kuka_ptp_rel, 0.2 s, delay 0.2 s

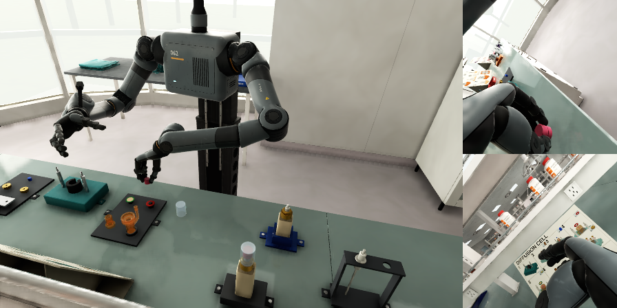R joints 7 33 -9 104 -96 32 -140, 582 -88 305, 19 97 -12, 98 -20 -6, 96, tips 17 -13 122, 29 106 124, 6 107 125, -18 107 121. L joints 43 47 -68 108 -127 40 157, 412 -35 52, 31 1 -95, -5 100 0, 13, tips 16 -33 123, 25 -62 125, 6 -62 124, -13 -41 64. Torso joints 763. Camera 1027 576 669, -78 -34 -52, -41 91 3

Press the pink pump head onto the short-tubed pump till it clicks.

R: PTP_REL {A1 -0.07, A2 0.03, A3 0.10, A4 0.03, A5 0.17, A6 0.05, A7 -0.11}
L: PTP_REL {A1 -1.34, A2 9.41, A3 0.99, A4 3.90, A5 4.72, A6 -3.33, A7 -1.39}
L: GRIP(0.0)
L: SET_thumb({thumb_x 1.4, thumb_y -5.5, thumb_z -3.9})
L: SET_index({index_x 0.0, index_y 2.6, index_z -1.4})
L: SET_middle({middle_x 0.0, middle_y 2.6, middle_z -1.1})
L: SET_ring({ring_x 0.0, ring_y 0.0, ring_z -1.4})
